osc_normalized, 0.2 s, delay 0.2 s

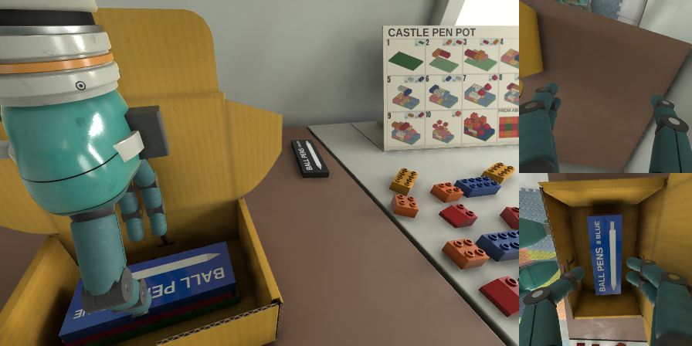R 347 21 873, 1 0 -100, 100 -6 1, 60, tips 0 -39 146, 12 38 147, -12 38 147. L 428 303 928, -1 0 -100, -1 100 0, 126, tips 0 76 145, 12 -74 147, -12 -74 147. Base. Head -22 34. Camera 190 -33 1049, 77 -30 -56, -37 -93 0

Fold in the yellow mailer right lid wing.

[0.001, -0.001, 0.008, 0.000, 0.000, 0.000, 0.05, 0.000, 0.000, 0.000, 0.000, 0.000, 0.000, 0.000, 0.000, 0.000, 0.000, 0.000, 0.000, 0.000, 0.000, 0.000, -1.00, 0.000, 0.000, 0.000, 0.000, 0.000, 0.000, 0.000, 0.000, 0.000, 0.000, 0.000, 0.000, 0.000, 0.000]
